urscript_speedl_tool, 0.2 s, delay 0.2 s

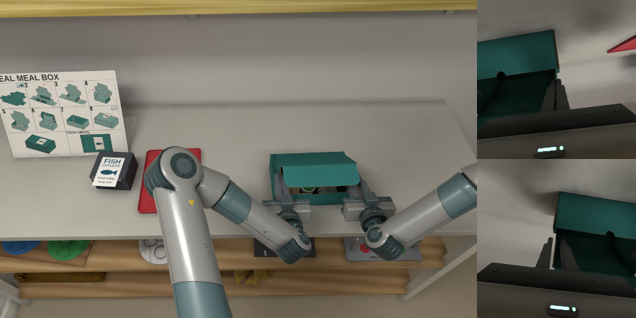R 335 856 575, -2 33 94, -100 0 -2, 20. L 112 855 573, -3 30 95, -100 0 -3, 2. Base. Camera 972, -1 80 61, 100 1 0

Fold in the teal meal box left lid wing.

speedl(in_tool([-0.081, -0.123, 0.035, -0.13, 0.67, -0.02]), a=5) # right
rq_move(215) # right
speedl(in_tool([0.000, -0.003, -0.001, 0.00, 0.00, 0.00]), a=5) # left
rq_move(255) # left
set_base([0.000, 0.000, 0.00])
